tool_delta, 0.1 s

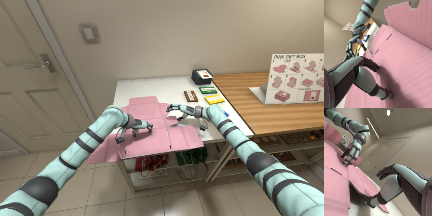R 65 505 490, -68 70 20, -68 -71 20, 64, tips 13 1 104, 18 78 105, 4 77 105. L -89 535 392, -2 99 17, -93 4 -37, 65, tips 12 0 105, 18 -78 106, 3 -78 106. Base. Head -8 38. Camera 1410, 1 68 73, 100 -1 0

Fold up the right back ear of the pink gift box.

R503516500510501498499t500500500i500500500m500500500 L503501510500499499499t500499500i500500500m500500500 B500500500
